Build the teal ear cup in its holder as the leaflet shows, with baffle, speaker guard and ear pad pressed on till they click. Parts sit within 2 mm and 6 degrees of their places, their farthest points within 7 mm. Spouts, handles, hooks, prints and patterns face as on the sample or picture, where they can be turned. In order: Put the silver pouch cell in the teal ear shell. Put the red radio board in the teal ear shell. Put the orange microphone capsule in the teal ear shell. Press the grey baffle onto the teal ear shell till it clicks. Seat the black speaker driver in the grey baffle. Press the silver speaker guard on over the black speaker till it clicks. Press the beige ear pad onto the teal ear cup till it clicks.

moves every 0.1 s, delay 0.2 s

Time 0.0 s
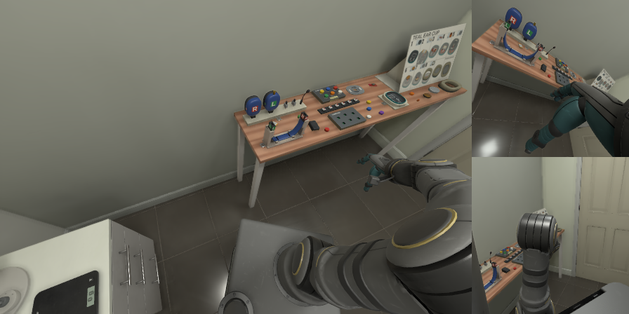C556 R603629319500600500519500598081t513490603i518589604m503590605e548543250

hold
R500500501 B501497503
B505491510
B511482519
B517472529
B523464538
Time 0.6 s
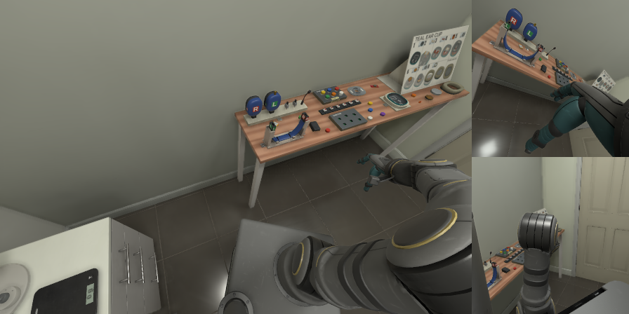C556 R603629320500600500519500598081t513490603i518589604m503590605e549543250

B528457546
B531451552
B534447557
B537444561
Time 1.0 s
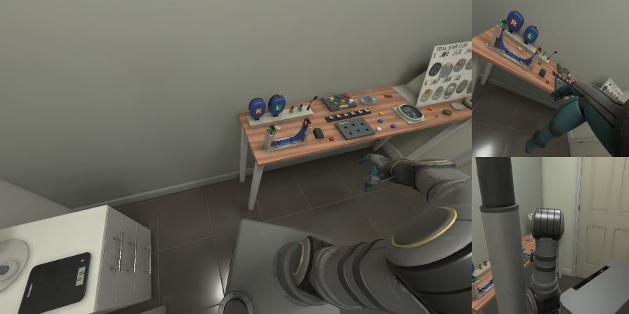C556 R603631323500600500518500598081t513490603i518589604m503590605e547545252

B538442563
B538442563
B537443562
B535446558
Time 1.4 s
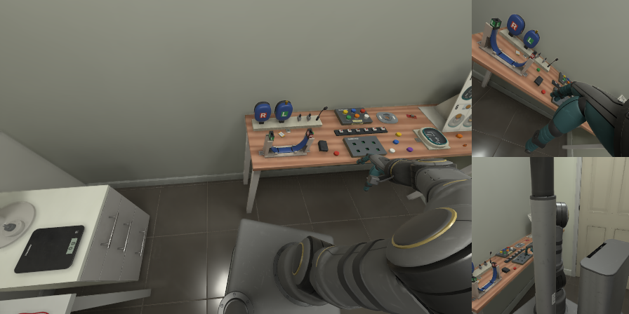C556 R605631324500600500515500599081t513490603i518589604m503590605e550545252

B532450553
B528456547
B523463540
B518471532
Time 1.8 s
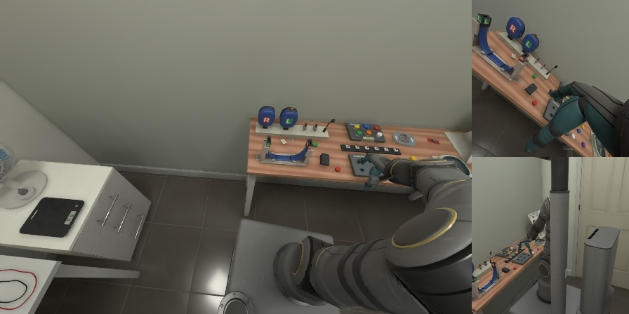C556 R605629325500600500516500599081t513490603i518589604m503590605e550543253

B513480522
B507489512
hold
hold
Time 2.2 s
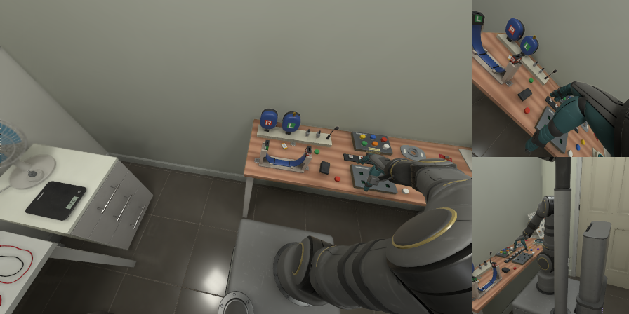C557 R603629320500600500519500598081t513490603i518589604m503590605e547543250

hold
hold
hold
Rm500499500
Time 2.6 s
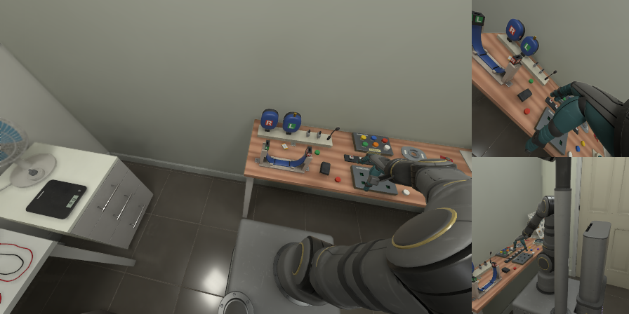C557 R603629319500600500519500598081t513490603i518589604m503590605e548543250

Ri498500500m500487500
Ri497500500m500460488
Ri496500500m501453471
Rm502462460
Ri498500500m502482467
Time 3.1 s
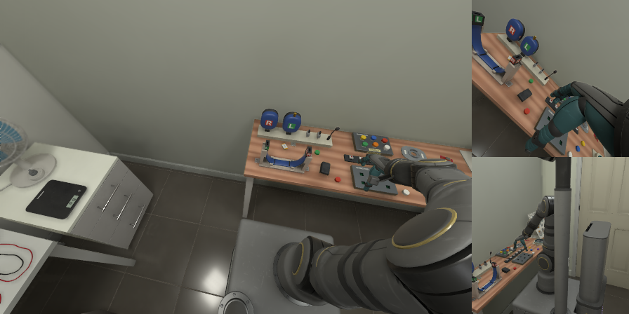C557 R603629319500600500519500598081t513490603i517589604m503583605e548543250

hold
Rm500499494
hold
R498500505500499500500t500505501i499495501
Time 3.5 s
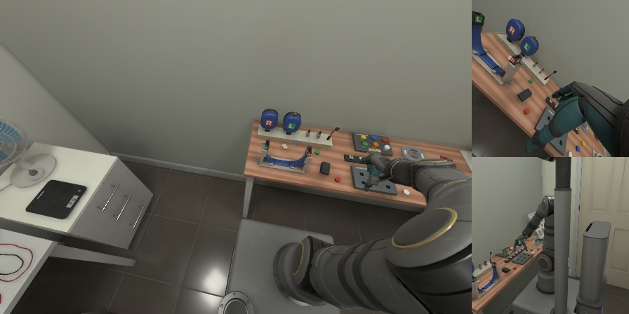C557 R603629319500600500519500598061t513489603i513589604m505537564e548543250

R493501512500497500500t500509500i499490499
R485502523500494500500t500512496i500489496
R477502536500491500500t500513489i500488489
R469503547500488500500t500512487i500489488
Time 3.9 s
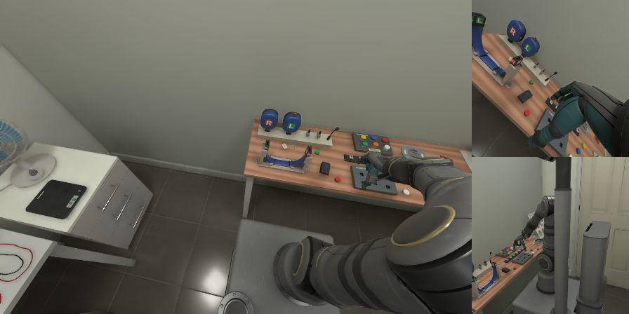C557 R602629320500600500518500598054t513494604i513584605m505537563e548543251

R464504555500486500500t500509491i500492492
R460504559500485500500t500507499i501494499m500500499
R459504561500485500500t500499499i500501498
R459504562500485500500t500500499i500500499
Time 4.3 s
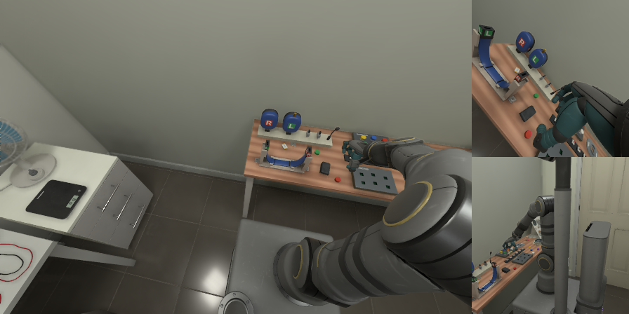C557 R592630336500600500504500600030t513510592i513568593m505537563e550543257

R459504562501484500500t500511497i501490496m500500498
R459505561501484501500t500500498i500500499m500500501
R459505561501484501500t500505498i501495498m501500500
R459508561501485501500t500496499i499505500m500500501
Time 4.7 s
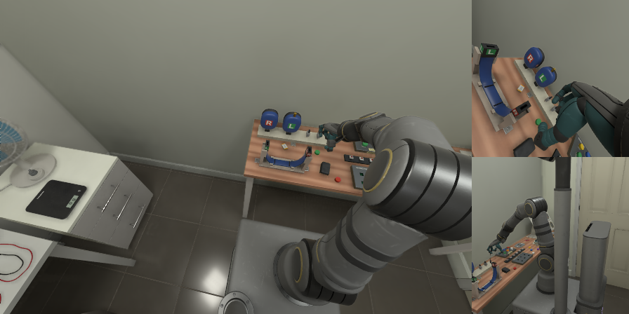C557 R578632356501600499487501599023t513515591i514563591m505537561e550545270

R460514559501485500500i500503501
R465526552501487500500
R473542542500490500500
R482552529500493500500
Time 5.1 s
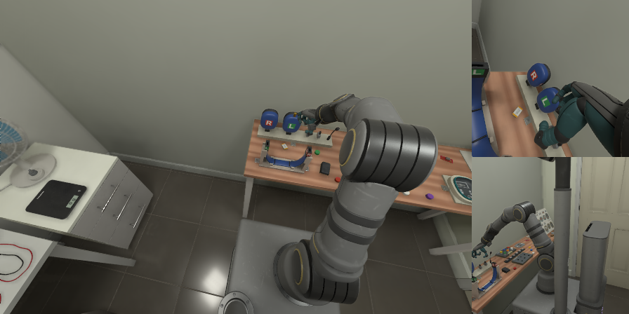C556 R564634377500600499470501595026t513513590i513566591m505537562e550550287

R491554516
R497549507
R500542502501500500500
R501535501
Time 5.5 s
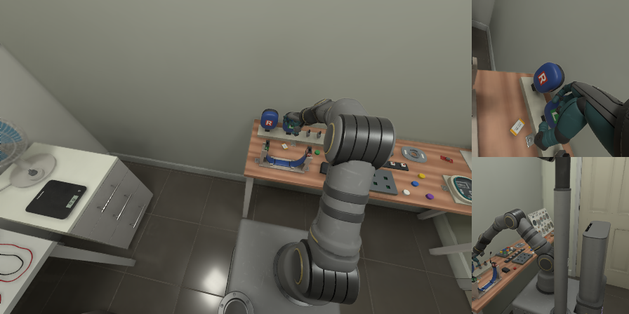C556 R558650386500600499462501593027t513512590i513567592m505537562e551560300

R501530501
R501523501
R500514500
hold
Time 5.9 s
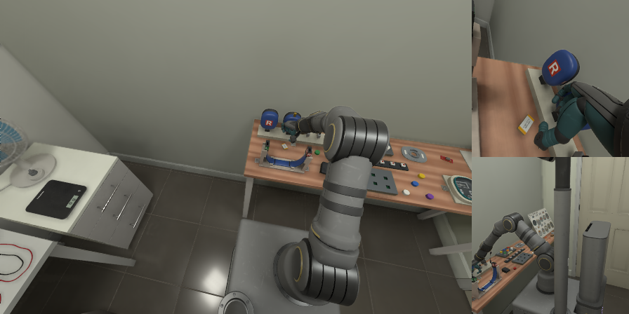C556 R558662387500600499462501593027t513512590i513567592m505537562e555565304

hold
hold
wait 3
R501503498500497500500e499502502
R502507496500494500500
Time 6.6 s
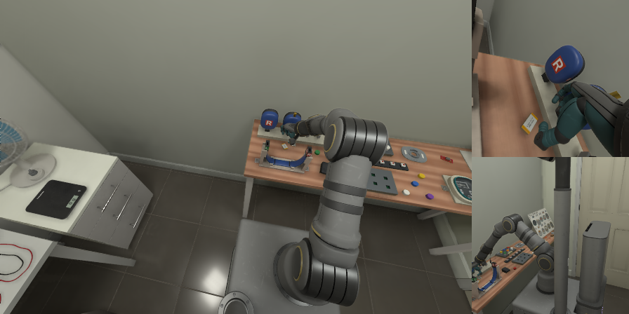C556 R558664387500600500462500593027t513512590i513567592m505537562e556567306

R502515493500491500500
R503521491499489500500
R502524492499491500500
R502523495
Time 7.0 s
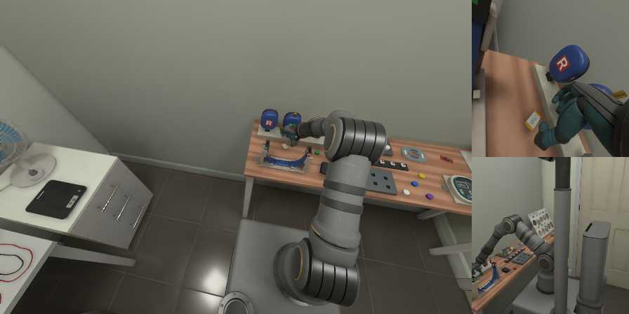C556 R558667386500600500456500590027t513512590i513567592m505537562e556568306

R501519498499498499500
R501515499
R500509500
hold
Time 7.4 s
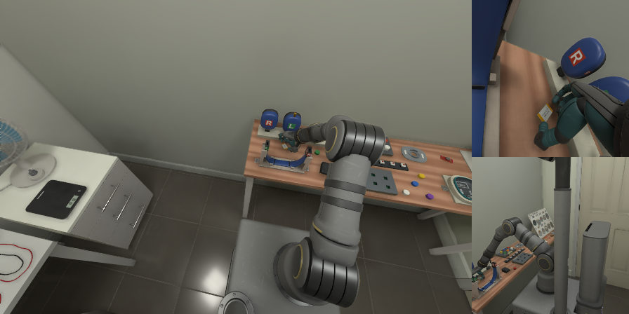C556 R559674384501600499451502587027t513512590i513567592m505537562e560572308

hold
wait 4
R501499500t500504500i500495500
R501499500499500500500
Ri500495500
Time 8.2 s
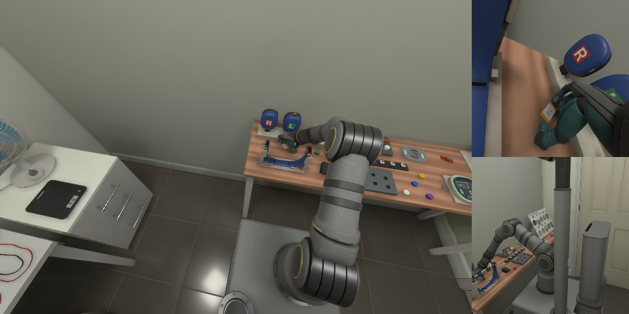C556 R559676384501600498451502587027t513512590i513567592m505537562e560574309

R500499500t501502500i501495500
Rt501502500i501495500
Ri501495500
Rt500499500i500499499
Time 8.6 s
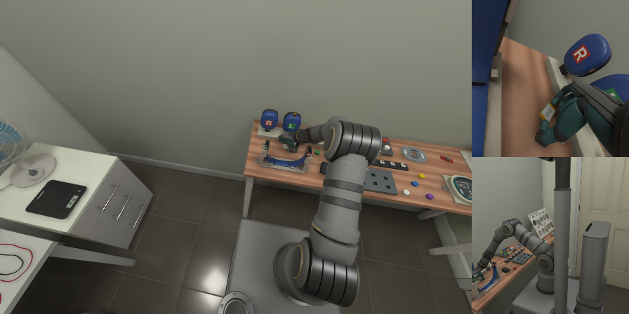C556 R559676384501600497451503587021t513516590i514562592m505537562e559574309

Rt500501499i500498498m500500499
Rt500503499i500497498m500500497
Rt500504499i500496499
Rm500500497
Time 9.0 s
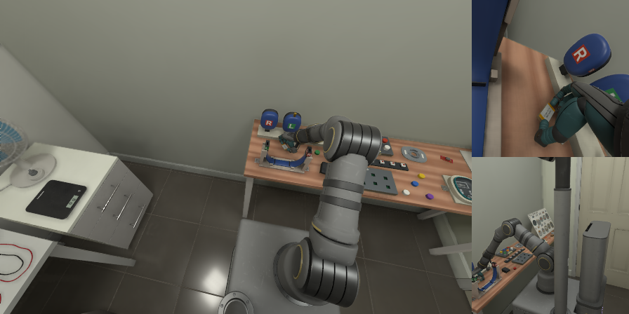C556 R559676384501600497451503587020t514516591i514559591m505537562e559574309

Rm500500497
hold
Rm500500497
hold
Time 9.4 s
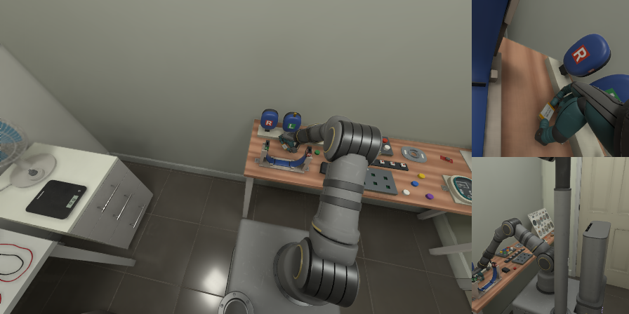C556 R559676384501600497451503587018t514517591i514559591m505537558e559574309

R500499500
R500494500m500500498
R501486499
R501474499
R501463497500501500500
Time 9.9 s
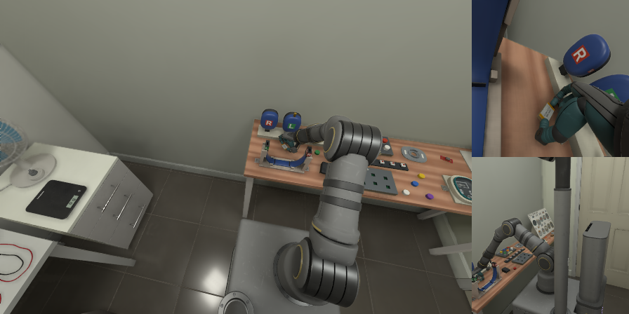C556 R559675384501600497451503587018t514517591i514559592m505537555e559574309

R500453495500506500500
R500449492500512500500
R499456489500518500500
R498466488500521500500
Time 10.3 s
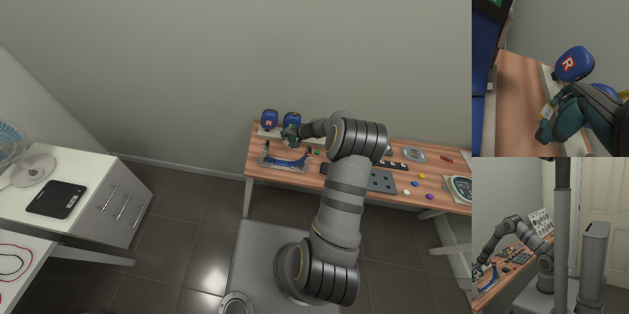C556 R559665383501600497452503588018t514518591i514559592m505537554e557567305

R497474487500523500500
R498477487500524500500
R498478487500524500500
R498479487500524500500
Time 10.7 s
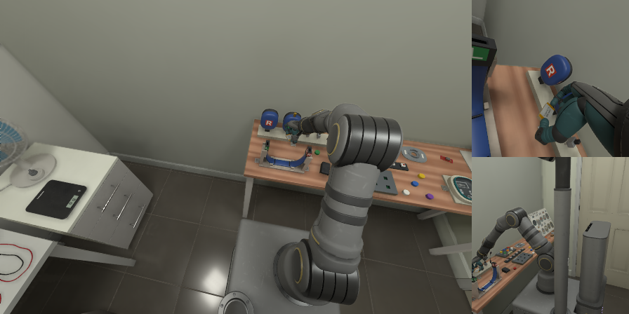C556 R558653380501600497472503596018t514518591i514559592m505537554e551557297

R498479488500524500500
R497479488500524500500
R497479487500524500500
R497479487500524500500
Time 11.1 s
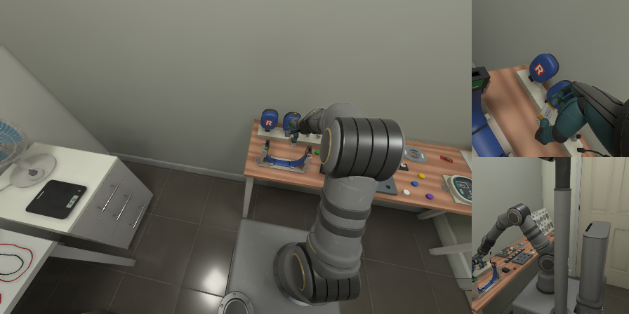C556 R558646376500600497496503600018t514518591i514559592m505537554e543552290

R498480488500523500500
R498481490500522500500
R499485492500518500500
R499488494500514500500
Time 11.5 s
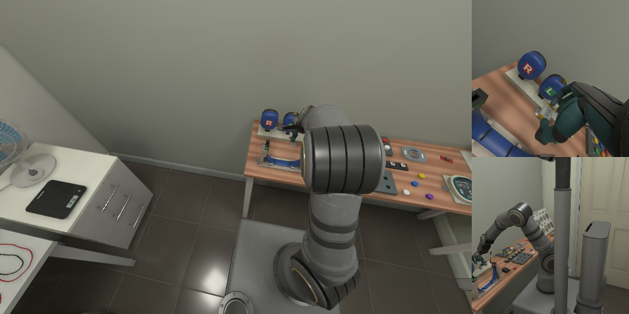C557 R557640369499600497525503597018t514518591i514559592m505537554e533550282

R500492496
R500496498
hold
hold
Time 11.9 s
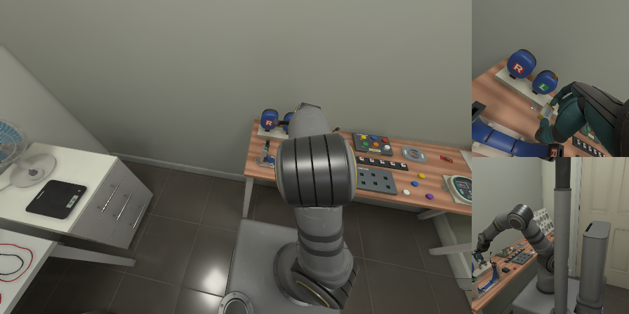C557 R557636367499600498542503591018t514518591i514559592m505537554e525551279

hold
B500499500
B500495500
B500488500
B500481500
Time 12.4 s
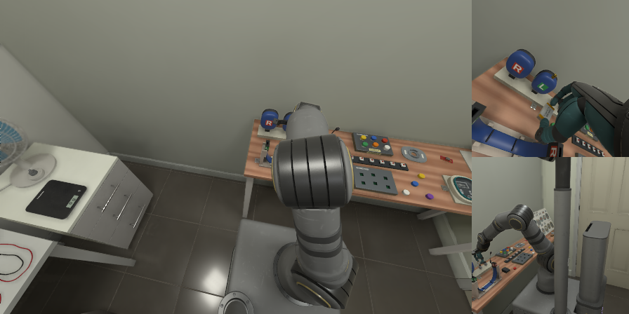C557 R556635367499600497543503590018t514518591i514559592m505537554e524551278

B500475500
B500470500
B500464500
B500458500
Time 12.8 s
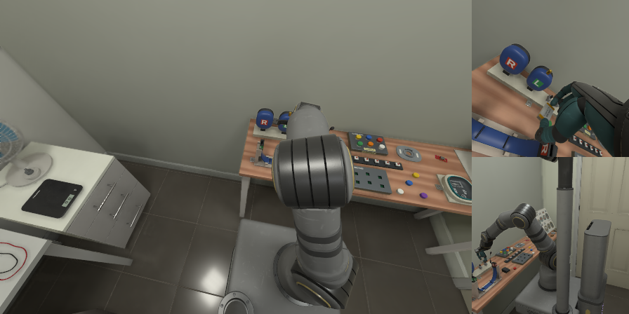C556 R561636368499600497542503591018t514518591i514559592m505537554e529551279

B500453500
B500448500
Rt499502498i501495499 B500443501
B500439501
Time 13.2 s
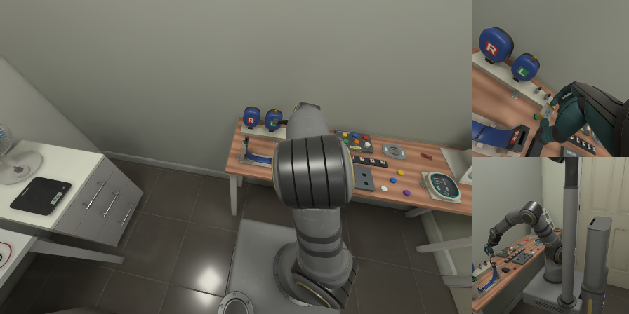C557 R563635365499600497542503591018t514518591i514559592m505537554e531550277

B500436500
B500433500
B500430500
B500427500
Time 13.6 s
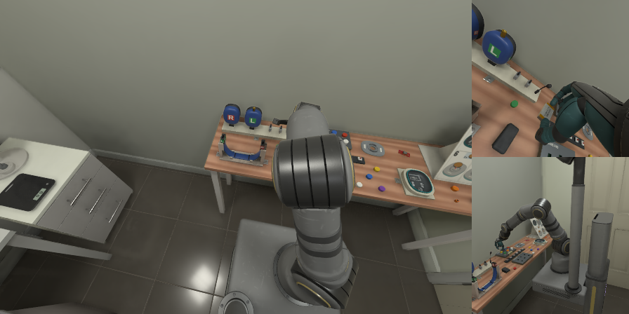C556 R562636371499600497542503591018t514518590i514560592m505537554e530552283

B500426500
B500425500
B500424500
B500424500
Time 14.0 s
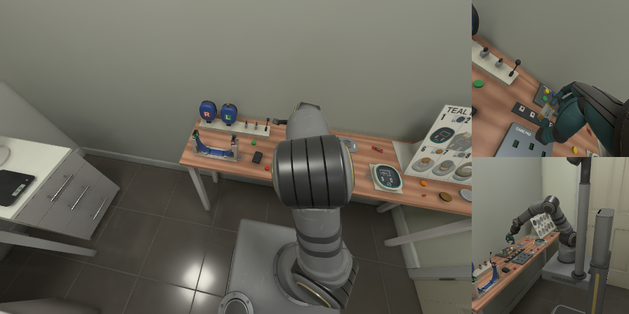C556 R558635367499600497543503590018t514518590i514560592m505537554e529551278

B500424501
B501425501
B501427500
B500429500
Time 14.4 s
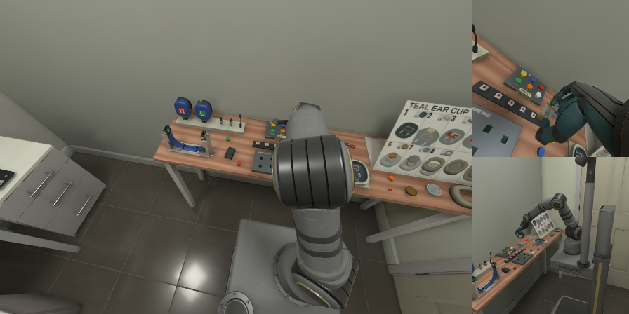C556 R563636366499600497543503590018t514518590i514560592m505537554e531552277

B499432500
B500435500
B500439500
B500442500
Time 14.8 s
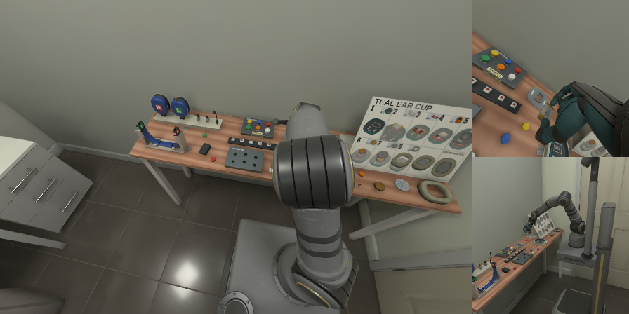C556 R559633370499600497543503590018t514518590i514560592m505537554e527548282

B500446500
B500451500
B500457500
B500463500
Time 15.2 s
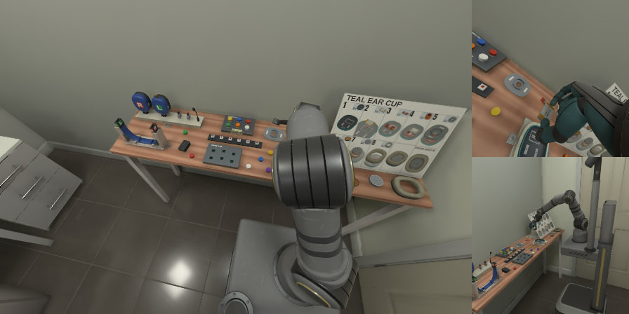C557 R558639366499600498542503591018t514518590i514560592m505537554e526554277

B500468500
B500474500
B500480500
B500486500
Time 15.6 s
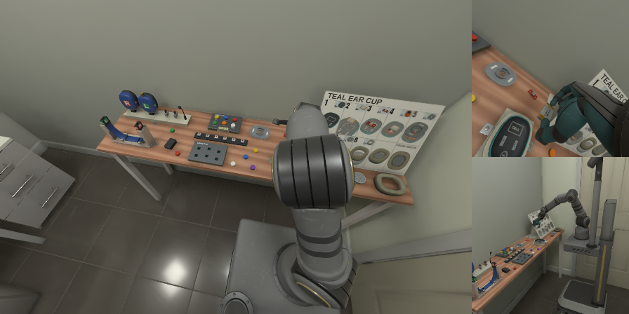C557 R558636365499600498544503590018t514518590i514560592m505537554e524552277

B500492500
hold
hold
hold
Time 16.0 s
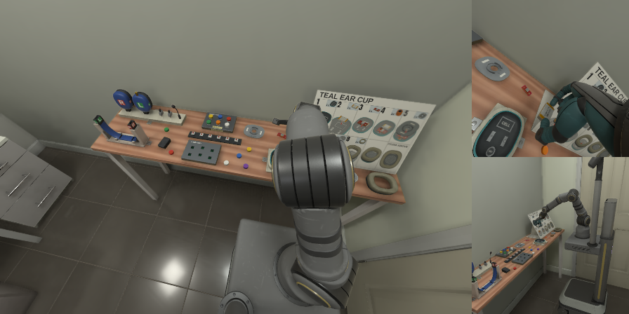C556 R555633367499600498543503590018t514518590i514560592m505537554e522548279

hold
hold
R500502500500503500500
R500505500501506500500
R499509500501511500500
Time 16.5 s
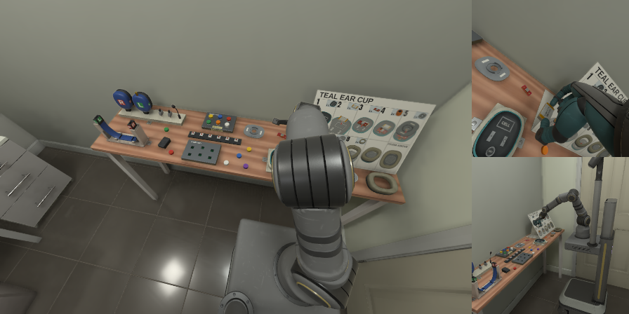C556 R554633367499600497543503590018t514518590i514560592m505537554e522548279

R498512499501515500500
R498515499501519499500
R497517499501522499500
R497518500501523499500
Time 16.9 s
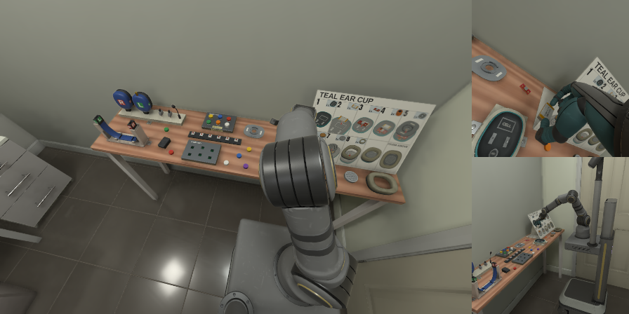C556 R554635367499600498552502586018t514518590i514560592m505537554e517551280

R497518500501523499500
R497518500501523499500
R497518499501524499500
R497519499500524500500
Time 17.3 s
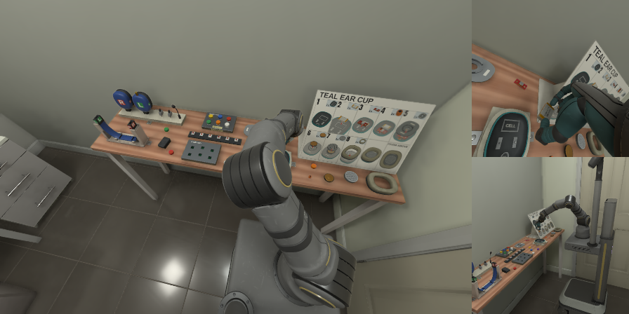C556 R553640367499600500569501572018t514518590i514560592m505537554e505560283

R497519499500524500500
R498519499500524500500
R498519499500523500500
R497518499500523500500
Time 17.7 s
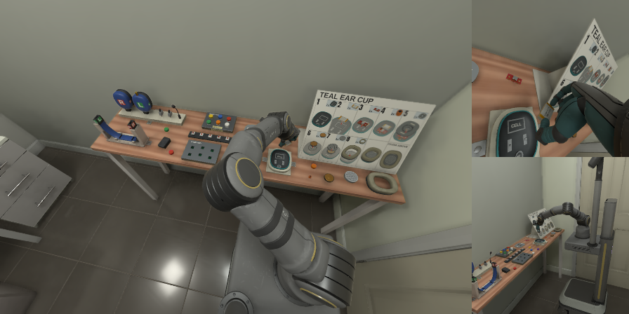C556 R552647367500600500587500549018t514518590i514560592m505537554e496572286

R497518499500523500500
R497518500500524500500
R498519500500524500500
R498518500500522500500
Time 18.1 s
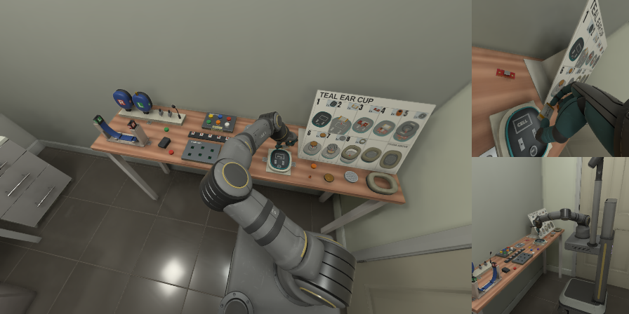C556 R550653366500600500597500524018t514518590i514560592m505537554e493583290

R498516499500520500500
R498513499500516501500
R499509499500512501500
R500505500500507501500
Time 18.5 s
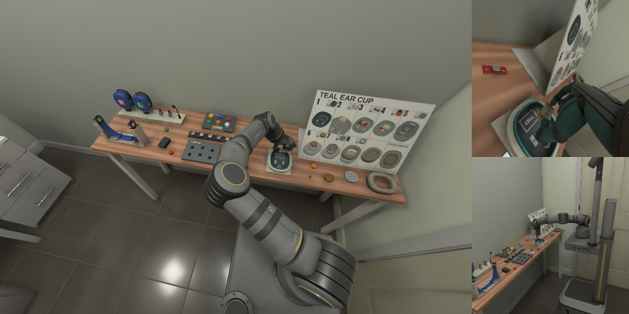C556 R549659366501600500600499498018t514518590i514560592m505537554e493591294

hold
hold
hold
Rt500501500i501494497
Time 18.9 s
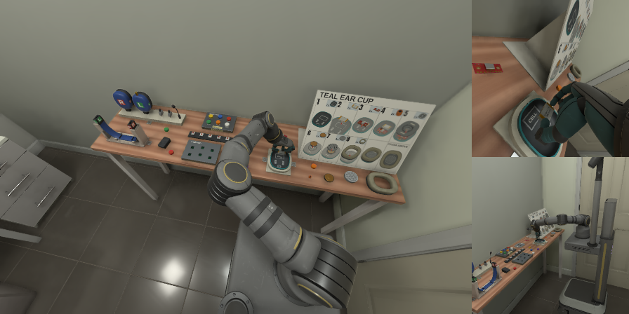C556 R549661366500600500599500488018t514518590i514560592m505537554e494593296

hold
hold
R502499500
hold
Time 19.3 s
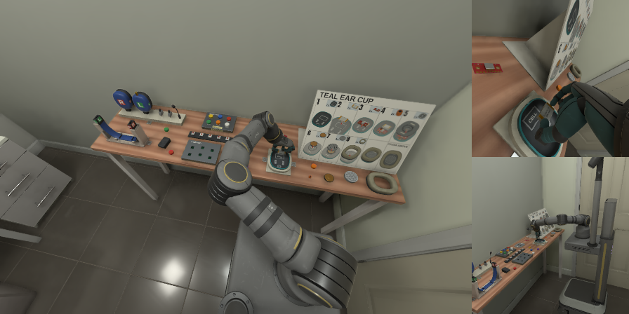C556 R549661366500600500599500488018t514517591i514559592m505537554e495593296

hold
hold
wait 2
R501508501500502500500e501509504
R502516502500504501500e503514507
